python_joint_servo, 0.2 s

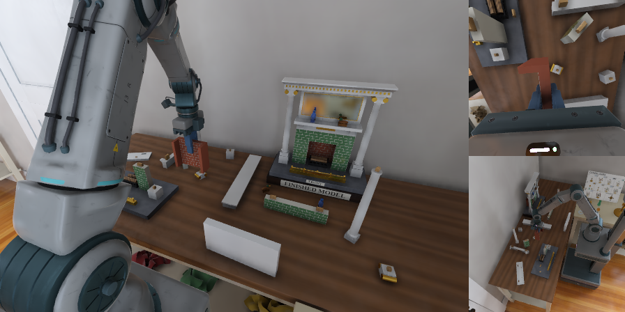R joints -2 30 17 101 -11 50 -63, 552 131 149, 0 0 -100, 100 -4 0, 16. Torso joints 528. Base. Camera -16 -258 525, 79 33 -52, 37 -93 -2
arm.servo_j([-0.031, 0.527, 0.302, 1.769, -0.196, 0.875, -1.106])
arm.gripper.move(0.016)
torso.move(0.528)
base.move(0.000, 0.000, 0.000)

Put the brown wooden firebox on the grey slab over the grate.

arm.servo_j([-0.138, 0.537, 0.312, 1.755, -0.207, 0.883, -0.995])
arm.gripper.move(0.000)
